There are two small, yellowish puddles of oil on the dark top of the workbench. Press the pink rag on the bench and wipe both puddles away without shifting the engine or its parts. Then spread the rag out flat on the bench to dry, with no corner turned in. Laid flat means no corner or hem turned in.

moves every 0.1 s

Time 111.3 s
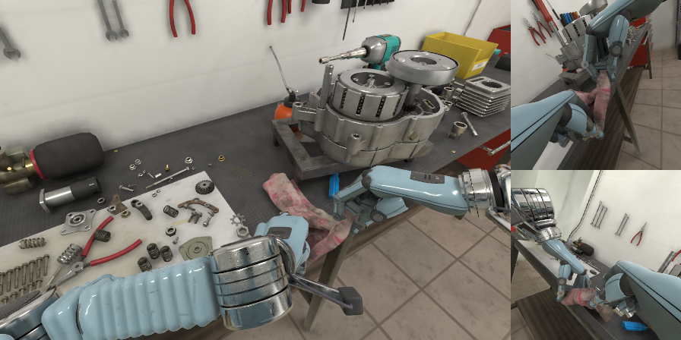C541 R539591316473595488420484559000t517583625i518594628m506570580r490565558l478562551e613509252 L518609309519597483479487403000t517419626i518404628m506436578r493342621l479439553e431590275 E481541

R499499500
hold
hold
hold
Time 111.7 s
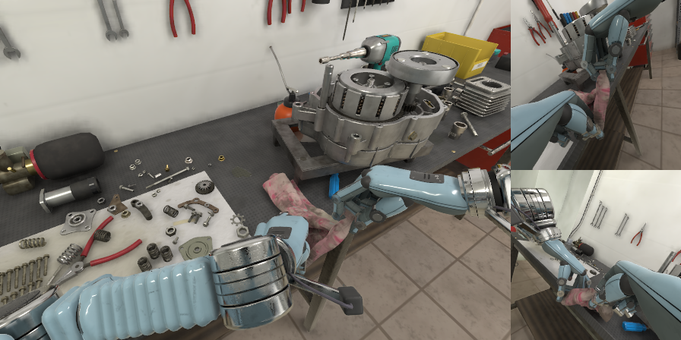C541 R538591317473595488420484559000t517583625i518594628m506570580r490565558l478562551e613509252 L518609309519597483479487403000t517419626i518404628m506436578r493342621l479439553e431590275 E481541

hold
Re498496503
Re496492505
Re495491507 L498503499
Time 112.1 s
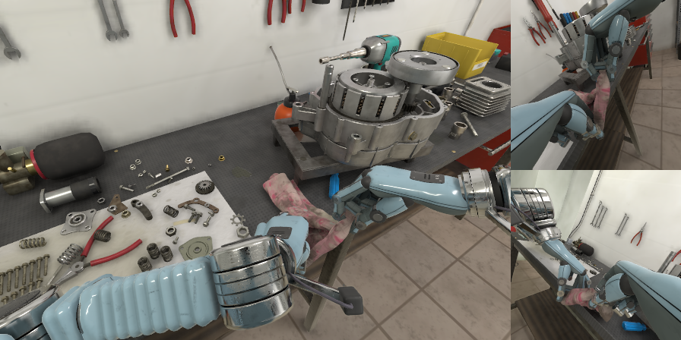C541 R539591317473595488420485559000t517583625i518594628m506570580r490565558l478562551e613508253 L519609309519597483479487403000t517419626i518404628m506436578r493342621l479439553e431590275 E481541

Re494490507
Re494490507
Re494491507
Re494491507
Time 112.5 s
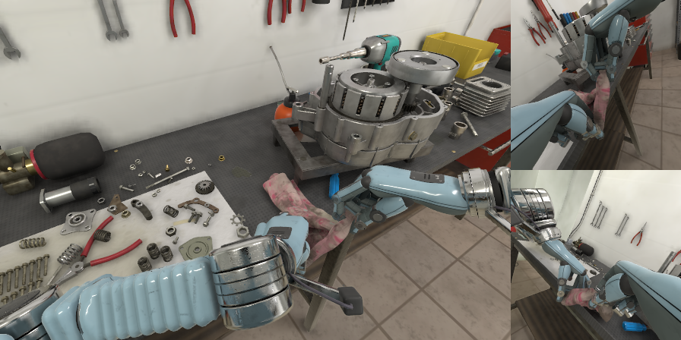C541 R539591316473595488420485559000t517583625i518594628m506570580r490565558l478562551e610503256 L518609309519597483478487403000t517419626i518404628m506436578r493342621l479439553e431590275 E481541

R500498501e494492506 L498502500
R500495504501501500500e496493501 L498497502500500499500
R499490507502502500500 L497491505502501497500
R498482511502503499500 L497481508504501495500
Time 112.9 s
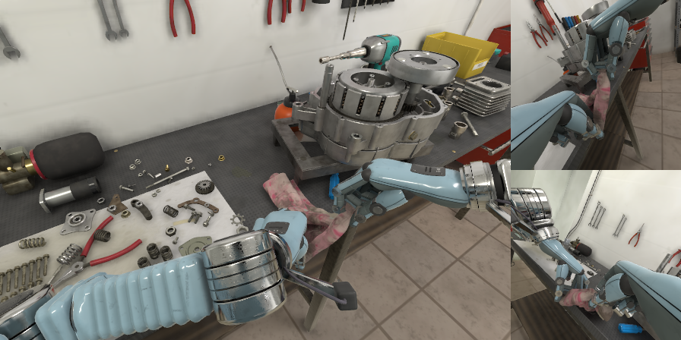C541 R538587319473596490422484560000t517583625i518594628m506570580r490565558l478562551e608500257 L518606311522596485477490403000t517419626i518404628m506436578r492345623l479439553e430589274 E481541

R498476516503505498500 L497473512506502493500
R498473520505507498500 L496469516507503492500r501501500
R496471523506508498500 L494466519508503491500
R494470526506509498500 L490464522509503491500
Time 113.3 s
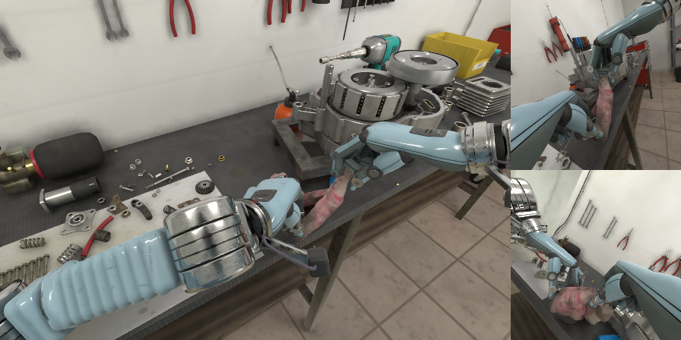C541 R537575329476597500428482567000t517583625i518595628m506570580r490565558l478562551e606496253 L516592319533594495472504404000t517419626i518404628m506436578r493345623l479439553e424587275 E481541

R491471529507511498500 L486464525510503492500e479487499
R488472532508513499500 L483464529510502493500
R486473534509513499500 L481464531509502494500
R485474535509512498500 L480464531508500495500
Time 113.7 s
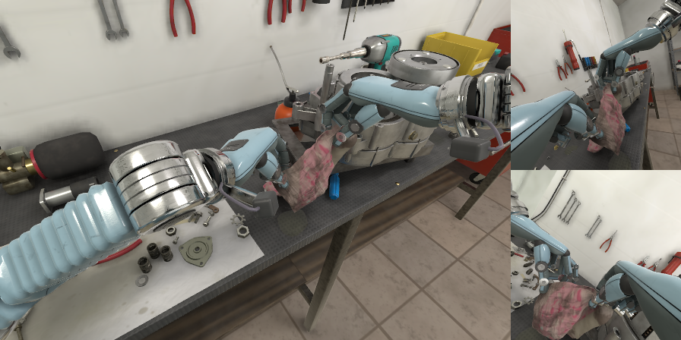C541 R532563344480597515441476577000t517583625i518595628m506570580r490565558l478562551e606497255 L509575333542590506470521407000t517419626i518404628m506436578r493346623l479439553e416580275 E481541

R482475536509512497500 L478465532508498496500
R480476537509511496500 L478466533507496497500
R480476537508510496500 L478467534505495499500
R480476537507510496500 L478468534504494500500
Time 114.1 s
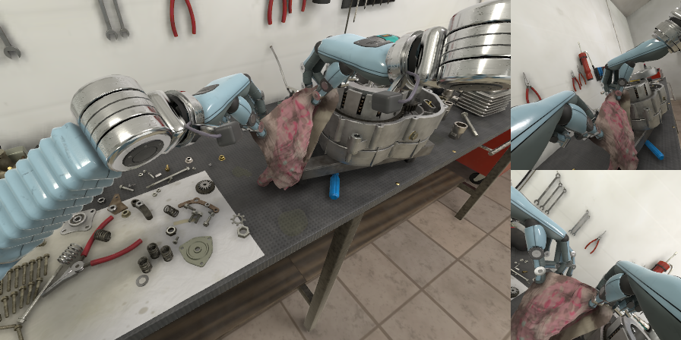C541 R524552361490595529452470582000t517583625i518595628m506570580r490565558l478562551e609508271 L500560348544588517476529407000t517419626i518404628m506436578r493346623l479439553e412572277 E481541

R480478537507509497500e495572565 L479469534505493500500
R480482538507507498500e479556560 L479472536506492501500
R478484540507506499500 L479474538506491501500
R479487541507504502500 L480477540507491502500e505483510
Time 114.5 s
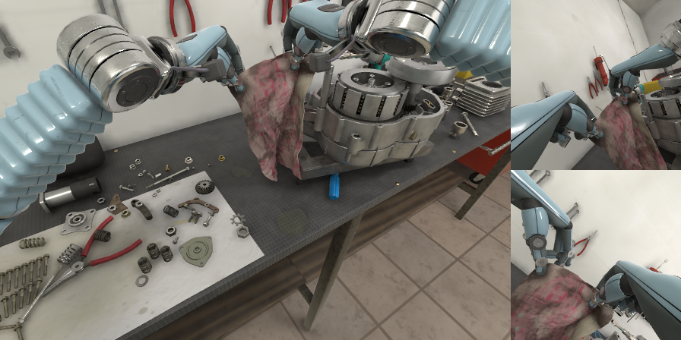C541 R516543379495592538460463584000t517583625i518595628m506570580r490565558l478562551e603533296 L490547366540587529487537408000t517419626i518404628m506436578r493346623l479439553e413564281 E481541

R481491543506502504500 L481481541507491502500
R482493544506501504500 L481484542507491502500
R481494543506500504500 L482487542508491503500
R480497541506500505500 L482492541508492503500
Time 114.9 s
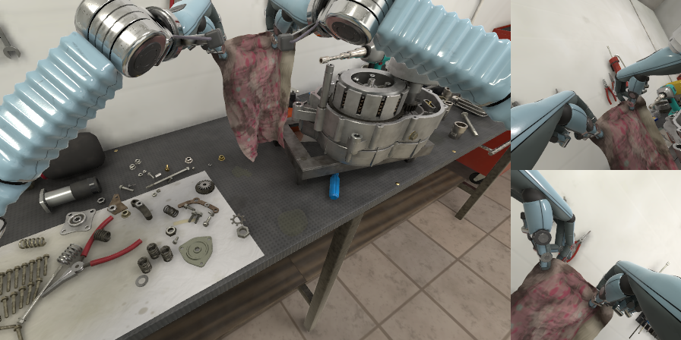C541 R508540398489589545464455581000t517583625i518595628m506570580r490565558l478562551e590542309 L482541385532585542497546411000t517419626i517404628m506436578r493346623l479439553e417557286 E481541

R481500540506500505500 L482496540507493502500
R481503539506500504500 L482500539507494502500
R481503537506500504500e472509515 L482503537506494502500
R482504533505499503500e473508513 L484503534505495502500
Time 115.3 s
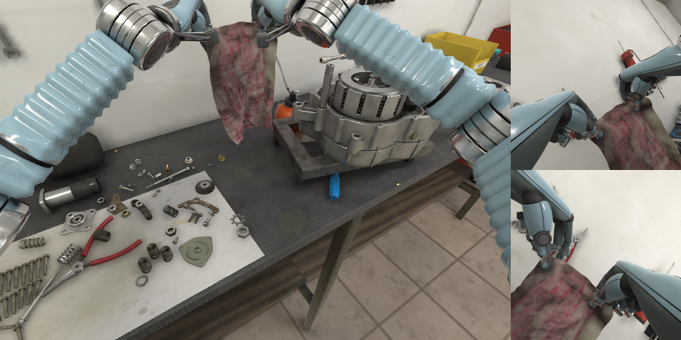C541 R500540416484585551467447578000t517583625i518594628m506570580r490565558l478562551e577547317 L473540403526581552503553415000t517418626i517404628m506436578r493346623l479439553e423555289 E481541

R485503528505499503500e476508510 L487503528505496502500
R489503520e481507507 L491503519504497501500
R492502511503500501500e487504505 L495502511503497501500
R495501504e494503502 L498501505
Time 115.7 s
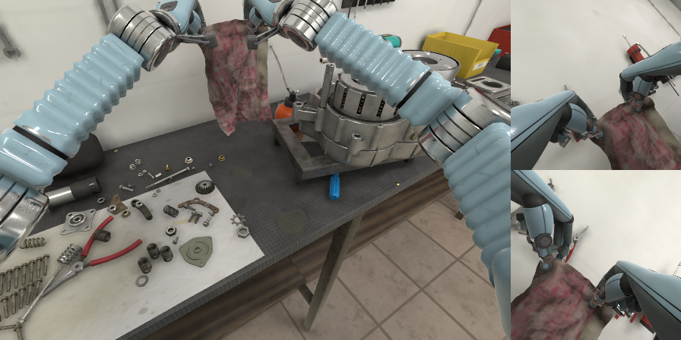C541 R496541424481582554468443576000t517583625i518594628m506570580r490565558l478562551e569549320 L469541411522579557505557418000t517418626i517404628m506436578r493346623l479439553e428553291 E481541

hold
hold
hold
hold
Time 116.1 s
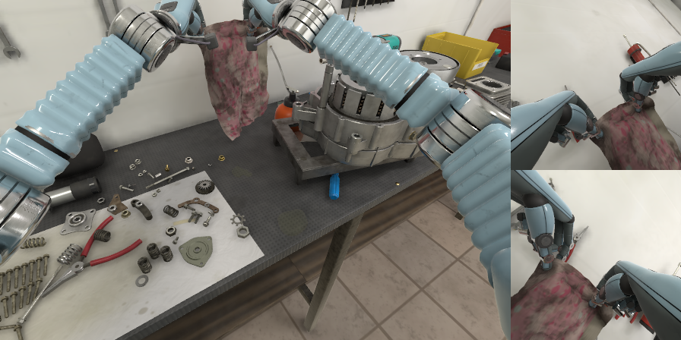C541 R496542424481582554468442575000t517583625i518594628m506570580r490565558l478562551e569549320 L469541411522579557505557418000t517418626i517404628m506436578r493346623l479439553e428553291 E481541

hold
hold
hold
hold
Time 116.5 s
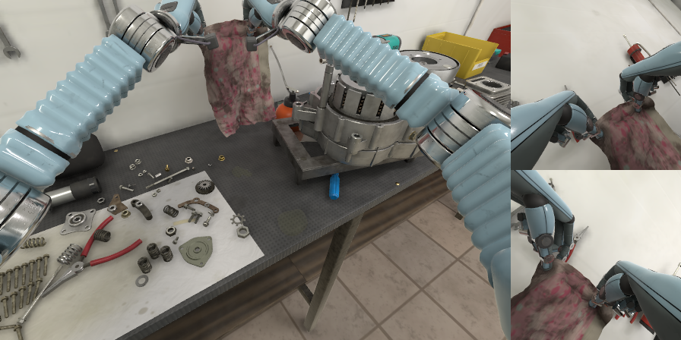C541 R496542424481582554468442575000t517583625i518594628m506570580r490565558l478562551e569549320 L469541411522579557505557418000t517418626i517404628m506436578r493346623l479439553e428553291 E481541

hold
L500499499
hold
hold
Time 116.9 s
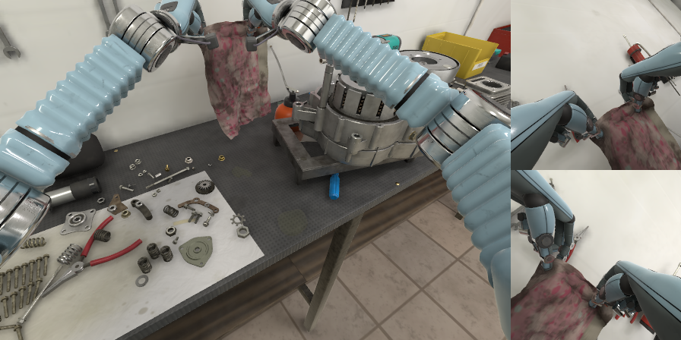C541 R496542424481582554468442575000t517583625i518594628m506570580r490565558l478562551e569549320 L469541411522579557505557418000t517418626i517404628m506436578r493346623l479439553e428553291 E481541

hold
hold
hold
hold
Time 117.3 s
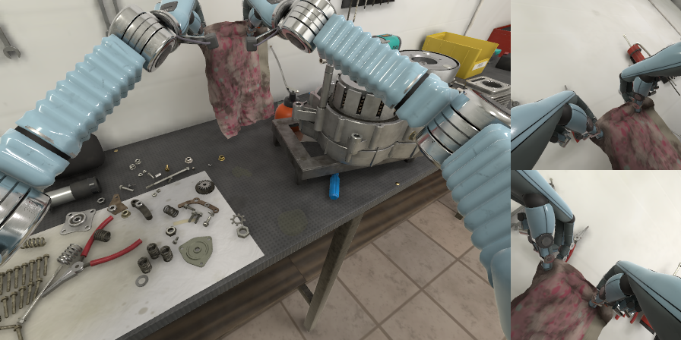C541 R496542424481582554468442575000t517583625i518594628m506570580r490565558l478562551e569549320 L469541411522579557505557418000t517418626i517404628m506436578r493346623l479439553e428553291 E481541

hold
hold
hold
hold
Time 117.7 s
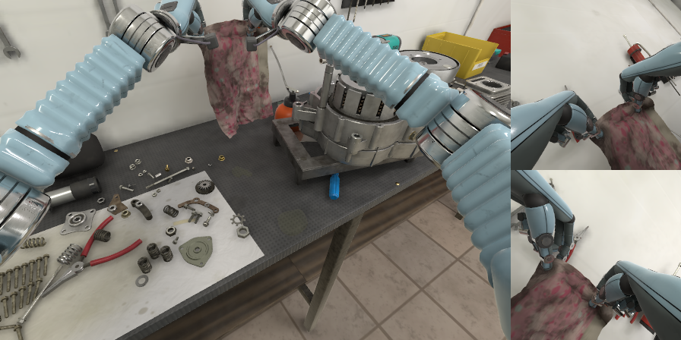C541 R496542424481582554468442575000t517583625i518594628m506570580r490565558l478562551e569549320 L469541411522579557505557418000t517418626i517404628m506436578r493346623l479439553e428553291 E481541

hold
hold
hold
hold
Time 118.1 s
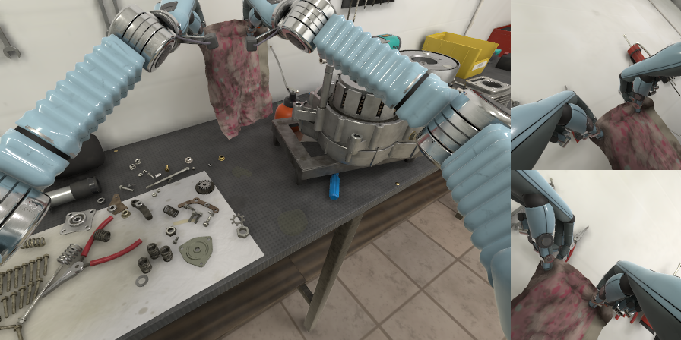C541 R496542424481582554468442575000t517583625i518594628m506570580r490565558l478562551e569549320 L469541411522579557505557418000t517418626i517404628m506436578r493346623l479439553e428553291 E481541

hold
hold
hold
hold
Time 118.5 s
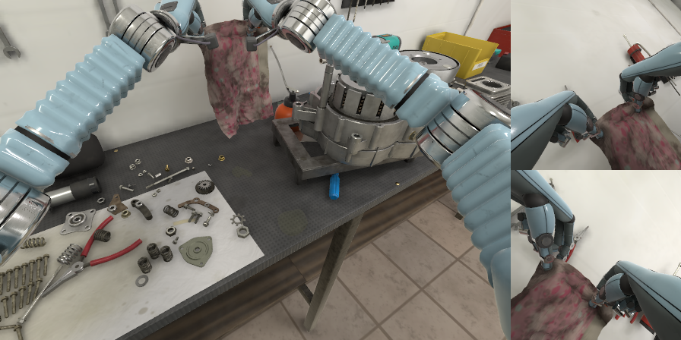C541 R496542424481582554468442575000t517583625i518594628m506570580r490565558l478562551e569549320 L469541411522579557505557418000t517418626i517404628m506436578r493346623l479439553e428553291 E481541

hold
hold
hold
hold
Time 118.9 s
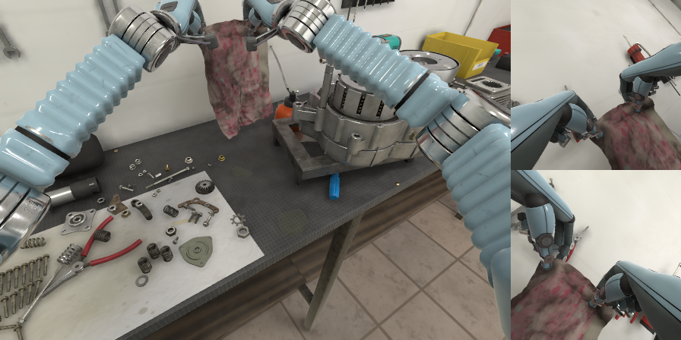C541 R496542424481582554468442575000t517583625i518594628m506570580r490565558l478562551e569549320 L469541411522579557505557418000t517418626i517404628m506436578r493346623l479439553e428553291 E481541

hold
hold
Lr498507502
Lr496511503
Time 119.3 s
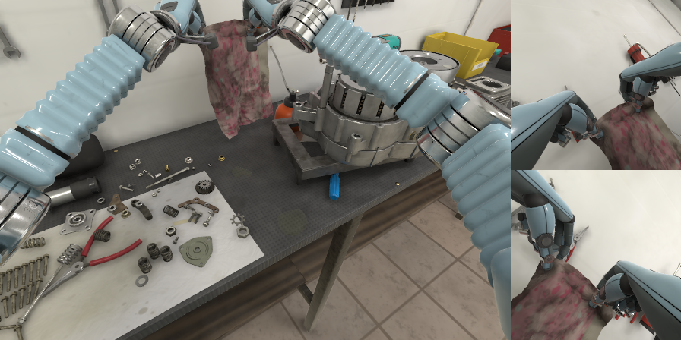C541 R496542424481582554468442575000t517583625i518594628m506570580r490565558l478562551e569549320 L469541411522579557505557418000t517418626i517404628m506436578r492349624l479439553e428553291 E481541

Lr496512504
Lr496512503
Lr496512502
Lr496512502
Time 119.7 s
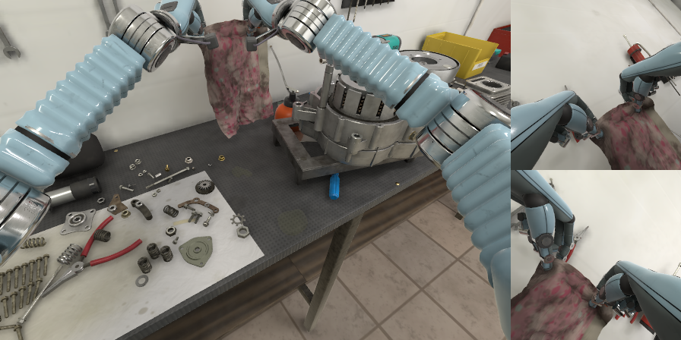C541 R496542424481582554468442575000t517583625i518594628m506570580r490565558l478562551e569549320 L469541411522579557505557418000t517418626i517404628m506436578r487365628l479439553e428553291 E481541

Lr496512501
Lr497512501
Lr499512500
Lr501512500
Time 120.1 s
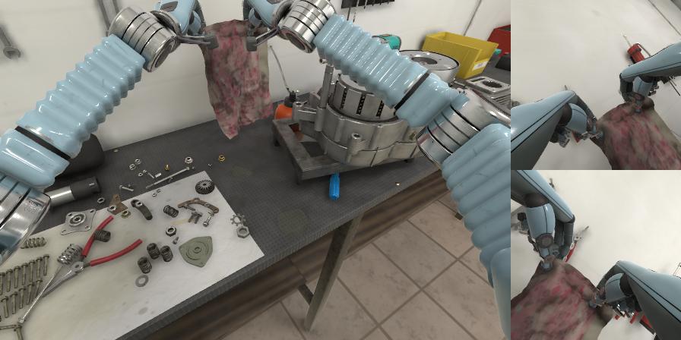C541 R496542424481582554468442575000t517583625i518594628m506570580r490565558l478562551e569549320 L469541411522579557505557418000t517418626i517404628m506436578r483378629l479439553e428553291 E481541

Lr502512499
Lr502512499
Lr501511498
Lr501511498
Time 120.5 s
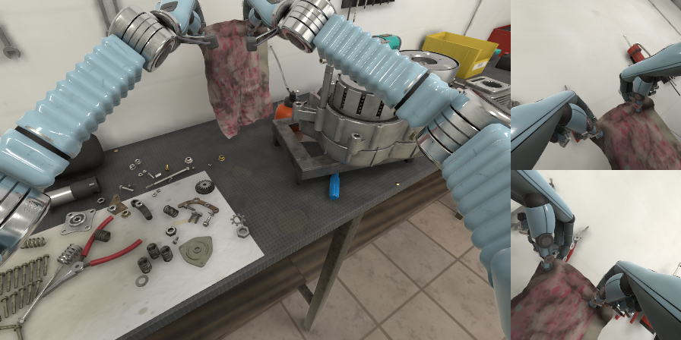C541 R496542424481582554468442575000t517583625i518594628m506570580r490565558l478562551e569549320 L469541411522579557505557418000t517418626i517404628m506436578r486394627l479439553e428553291 E481541

Lr501511497
Lr501511497
Lr501511496
R500500500 L500501500r501510496
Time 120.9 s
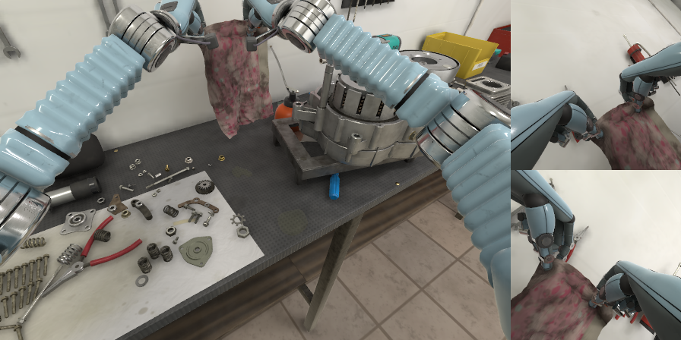C541 R496542424481582554468442575000t517583625i518594628m506570580r490565558l478562551e569549320 L469541411522579557505557418000t517418626i517404628m506436578r487408623l479439553e428553291 E481541

R501504500 L501504500499501499500r502510496
R501509500499500499500 L502509500497501498500r502510495
R502514500498501498500 L502516501496501498500r501509495
R503520500498501498500 L503522501495502498500r501509495
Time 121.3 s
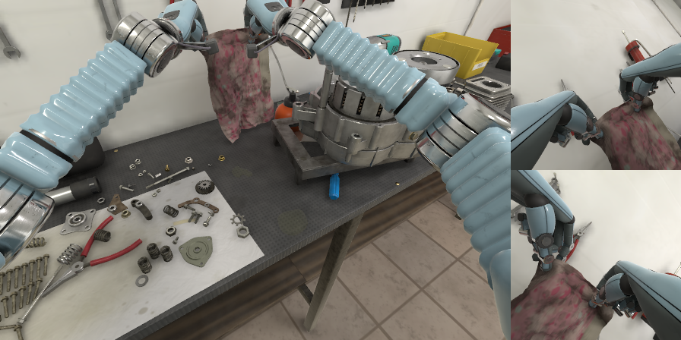C541 R497547424483583553468445577000t517583625i518594628m506570580r490565558l478562551e569550320 L470547412525581553505553416000t517418626i517404628m506436578r488420617l479439553e429554292 E481541

R503524499498501498500 L504526500494503498500r501509494e499502499
R504524496497501497500 L505528498493503497500r502508494
R505523491496502495500 L505529493492503496500r501508494
R506523487496502494500 L507531489491503496500r501508493
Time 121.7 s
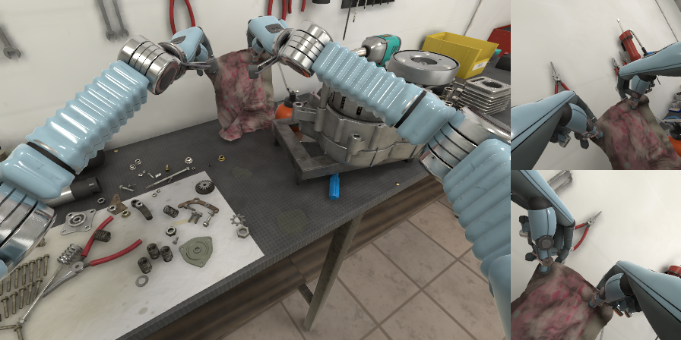C541 R499558421489586549466450580000t517583625i518594628m506570580r490565558l478562551e571554319 L473560409531585542504543410000t517419626i517404628m506436578r490430610l479439553e428557291 E481541

R506523483495501494500 L508532486490504496500r500507493
R506522481494501494500 L509533484489504497500r500507493
R506521481494502494500 L509533483490504497500m500502493r501506493
R505521481494502494500 L509532483490504496500r501506493
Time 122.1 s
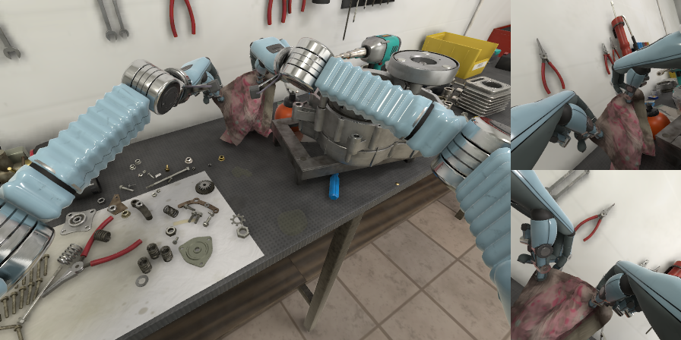C541 R502568413498591542464460584000t517583625i518595628m506570580r490565558l478562551e575556316 L477576402538589526500528404000t517419626i518404628m506436578r491439600l479439553e426563288 E481541

R504521481494501494500 L508531484488503497500r501506492
R503519480494501495500 L508529485487502499500r500505492e499501499
R501517479494501496500 L508528486487502500500r500505492
R499516480494500496500e505498498 L507526487486501501500r500504492
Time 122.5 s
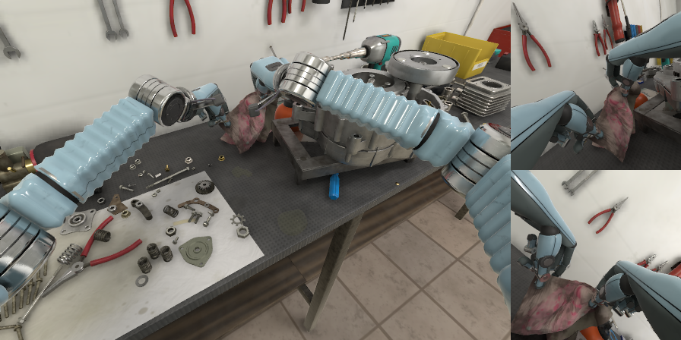C541 R503577404505594534463470588000t517583625i518595628m506570580r490565558l478562551e578558314 L481589395540591508498509400000t517419626i518404628m506437578r491446591l479439553e426565288 E481541

R499516480494499496500e505497498 L507526487486501501500r501504492
R499515480494499496500e504499498 L508525487486501501500r501504492
R498516479494500497500e503501498 L508525487486501502500r500503492
R498515480495500497500 L507524488486500502500r500503492
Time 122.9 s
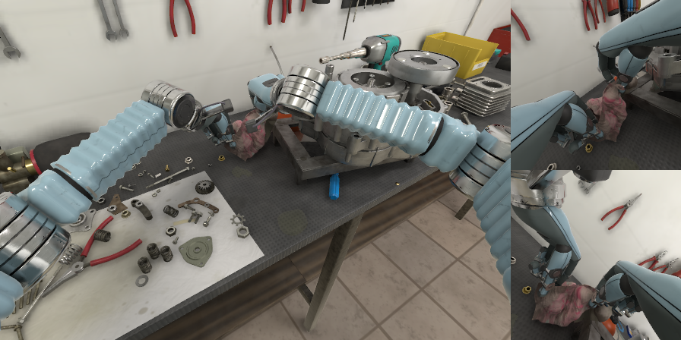C541 R503584394510596526461479590000t517583625i518595628m506570580r490565558l478562551e580557313 L484601388538592487496488401000t517419626i518404628m506437578r492450580l479439553e430564289 E481541

R499514482495500497500 L507522489487500501500r500501494
R499511485496500497500 L505519491489501501500r500500495
R498508490497500498500 L504513493493501501500r500499496
R499505494498500499500 L502507496496500501500r500498497
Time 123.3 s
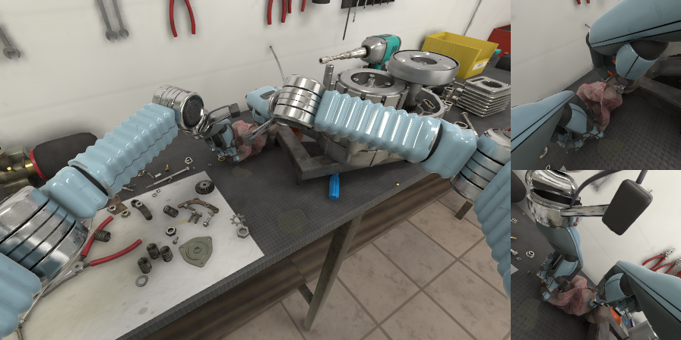C541 R502589388513597522460485591000t517583625i518595628m506570580r490565558l478562551e581558313 L487608384537589474496473404000t517419626i518404628m506437578r492450574l479439553e435563291 E481541

L501503498r500498497
Lr499498497
R500499499 Lr499498497
Lr499498497
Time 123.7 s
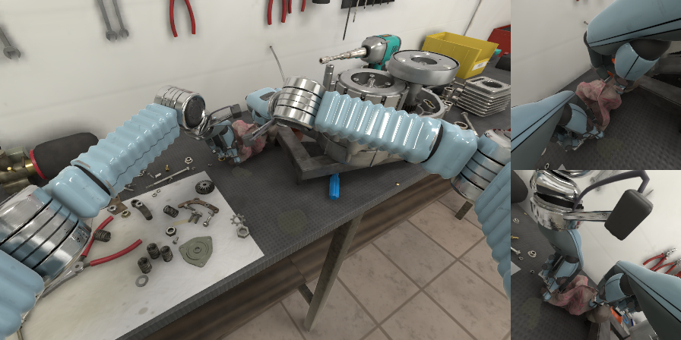C541 R502589388513597521460486591000t517583625i518595628m506570580r490565558l478562551e581558313 L487609383536589473496473404000t517419626i518404628m506437578r491448570l479439553e436563291 E481541

R499501500 L498501499r500498497
R498505500 L496505499r500498497
R497507499 L497507499r500498497
R500506498 L501506499r500498497
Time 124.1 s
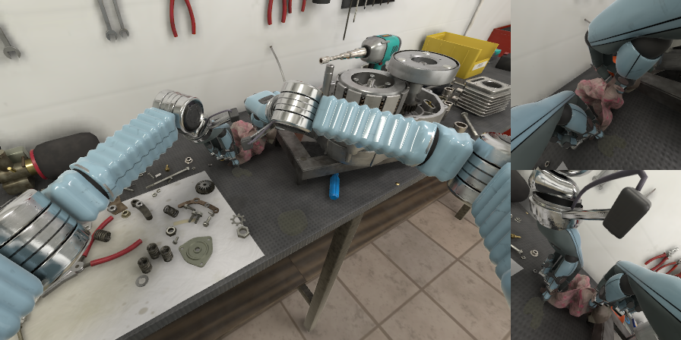C541 R502591388513597521460486591000t517583625i518595628m506570580r490565558l478562551e580560313 L486611383536589473496473404000t517419626i518404628m506437578r491445566l479439553e435564290 E481541

R502504496 L502504496r500498497
R500501491 L495502488r499498497
R498500490 L493502485r499498498
R502499494 L501502492r499498498
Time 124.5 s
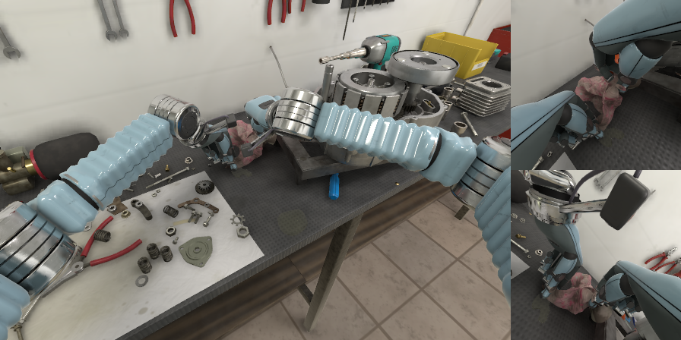C541 R502592385513597521460485591000t517583625i518595628m506570580r490565558l478562551e582561312 L485611380536589474496473404000t517419626i518404628m506437578r491443564l479439553e431567288 E481541

R508499498 L512502500
R511500501 L519502504
R508501500 L516502501
R501500495 L502502493
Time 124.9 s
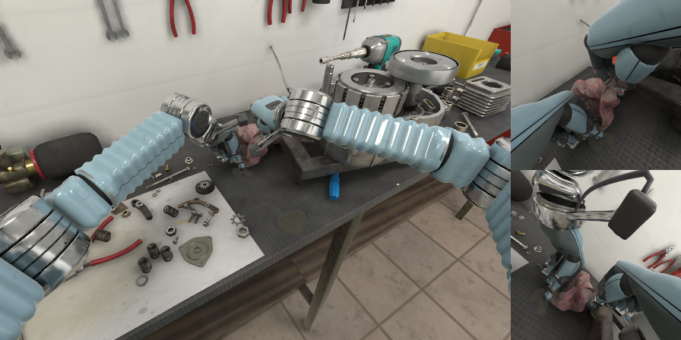C541 R505592385513597521461486591000t517583625i518595628m506570580r490565558l478562551e584560310 L489611381536589473496473404000t517419626i518404628m506437578r490442563l479439553e435566290 E481541

R495499491 L489502486
R492499489 L482502482
R494500491 L487502486
R503500497 L504502497
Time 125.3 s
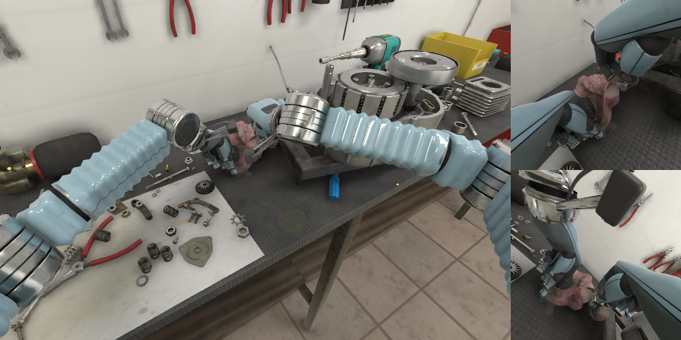C541 R503592381513597521460485591000t517583625i518595628m506570580r490565558l478562551e584561310 L485611375537589474497473404000t517419626i518404628m506437578r490442563l479439553e427570286 E481541

R511500502499500499500 L518502506e515493508
R515500504 L526502509
R511500502 L520502505
R501500495 L502502494
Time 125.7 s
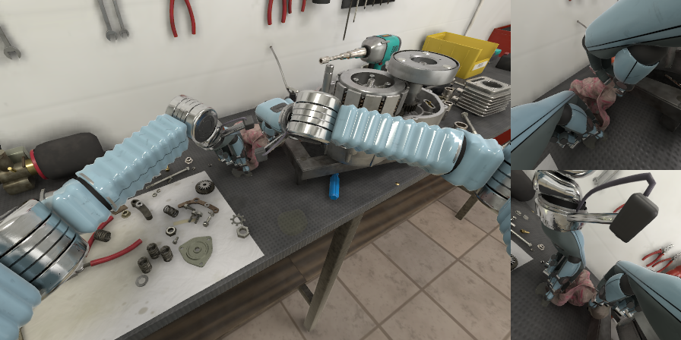C541 R508592381514597521460486591000t517583625i518595628m506570580r490565558l478562551e587559308 L492611377536589473496473404000t517419626i518404628m506437578r490442563l479439553e434567289 E481541

R494499490 L487502485
R490499489 L479502481
R493500491 L485502485
R502500497 L502502496
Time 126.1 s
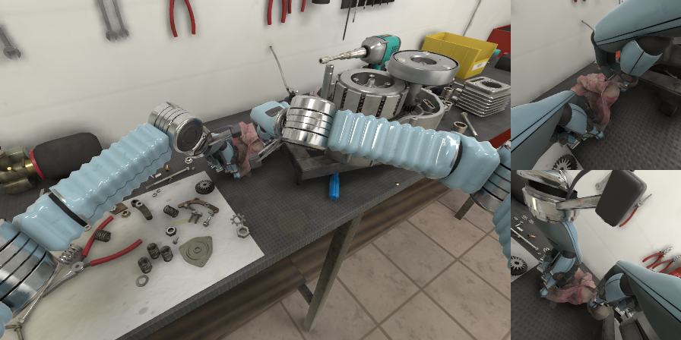C541 R505592377514597521460486591000t517583625i518595628m506570580r490565558l478562551e587560309 L487611372537589474497473404000t517419626i518404628m506437578r490442563l479439553e426571285 E481541

R511500502 L518502505
R515500503e512491494 L528502509
R512501501 L522502506
R503500496 L504502495
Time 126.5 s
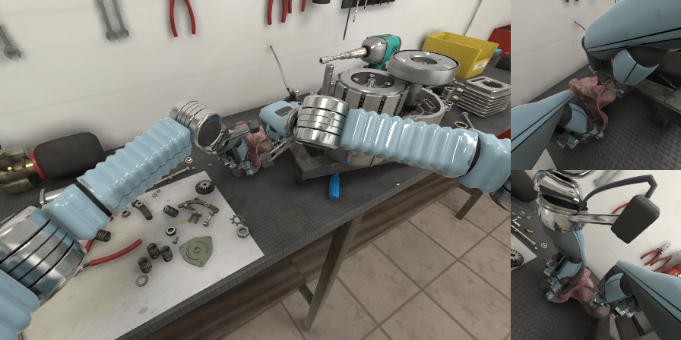C541 R510592378514597521460486591000t517583625i518595628m506570580r490565558l478562551e590557307 L495611374536589473496473404000t517419626i518404628m506437578r490442563l479439553e433569288 E481541

R495499492 L489502486
R491499490 L482502483
R495499492 L488502487
R503500497 L503502497
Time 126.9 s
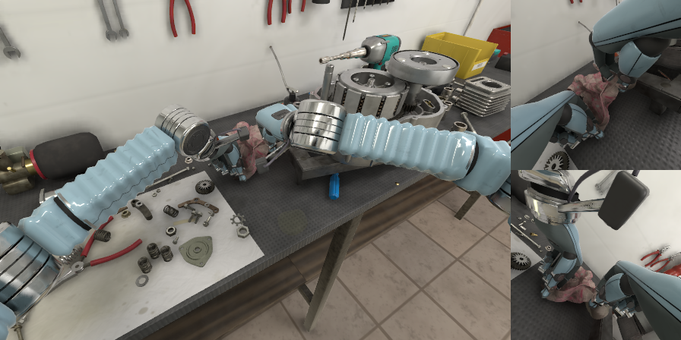C541 R508592374514597521460486591000t517583625i518595628m506570580r490565558l478562551e590558307 L491611369537589474496473404000t517419626i518404628m506437578r490442563l479439553e426572285 E481541

R510500500 L516502504
R513500501 L524502506
R513500500 L523502504
R511500494 L517502496
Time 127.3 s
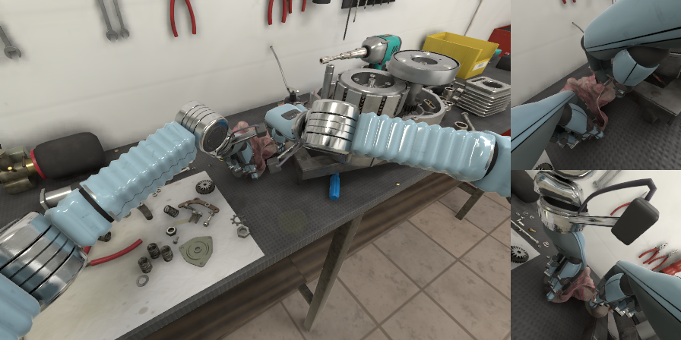C541 R513592374514597521460486591000t517583625i518595628m506570580r490565558l478562551e593556304 L499611371536589473496473404000t517419626i518404628m506437578r490442563l479439553e433570287 E481541

R508500491 L512502492
L507502493
hold
hold
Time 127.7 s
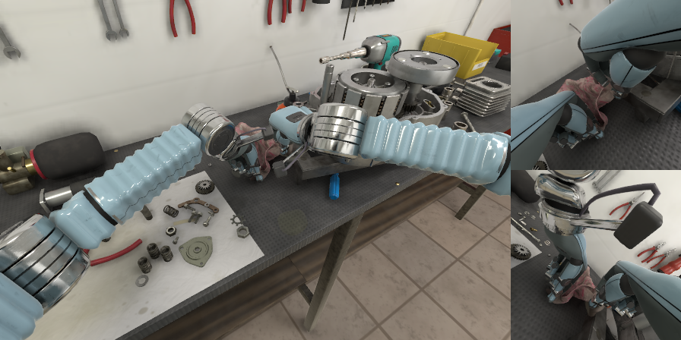C541 R515592372514597521460486591000t517583625i518595628m506570580r490565558l478562551e596555302 L501611369536589474496473404000t517419626i518404628m506437578r490442563l479439553e434571287 E481541

hold
hold
Lm499498507r499499507
Lr498500507
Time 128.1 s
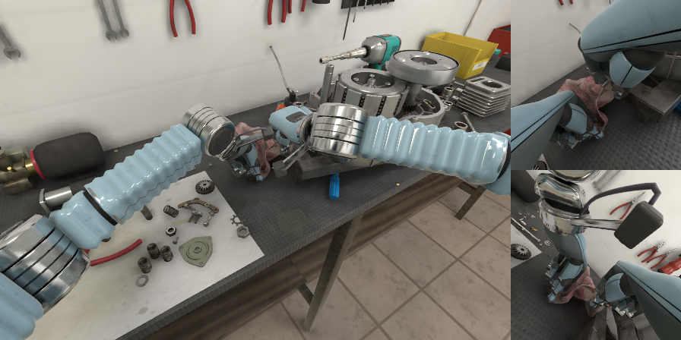C541 R515592372514597521460486591000t517583625i518595628m506570580r490565558l478562551e596555302 L501611369536589474496473404000t517419626i518404628m505437580r490443566l479439553e434571287 E481541

Lm499497507r497499507
Lm500497507r498499507
Lm500497507r498498507
Lm500496507r499498507
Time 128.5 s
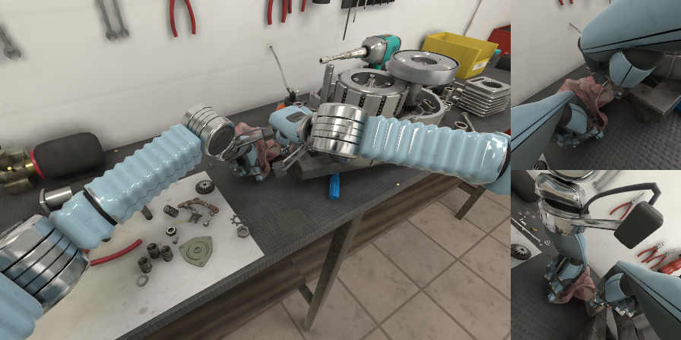C541 R515592372514597521460486591000t517583625i518595628m506570580r490565558l478562551e596555302 L501611369536589473496473404000t517418626i518404628m505437584r488443574l478439553e434571287 E481541

Lm500496507r499498507
Lm500496507r500497507
Lm500496508r500497507l501500499
Lr500496507
